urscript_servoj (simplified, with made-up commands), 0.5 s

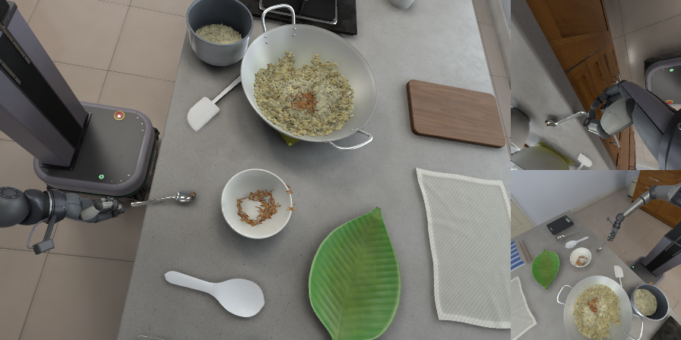R joints 122 132 33 107 105 31 -62, 356 -392 -3, 93 36 -5, -5 -2 -100, 0, tips 15 28 91, 16 44 92, 6 37 62, -8 34 55. Torso joints 817. Camera 548 -543 682, 11 37 -92, 98 9 15
servoj([2.1275, 2.3078, 0.5815, 1.8686, 1.8371, 0.5407, -1.0848])
rq_move(255)
set_thumb([0.015, 0.028, 0.091])
set_index([0.016, 0.044, 0.092])
set_middle([0.006, 0.037, 0.062])
set_ring([-0.008, 0.034, 0.055])
set_torso([0.817])

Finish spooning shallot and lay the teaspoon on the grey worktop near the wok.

servoj([2.1228, 2.2735, 0.5678, 1.8853, 1.8182, 0.5078, -1.0353])
set_thumb([0.015, 0.036, 0.091])
set_index([0.016, 0.042, 0.091])
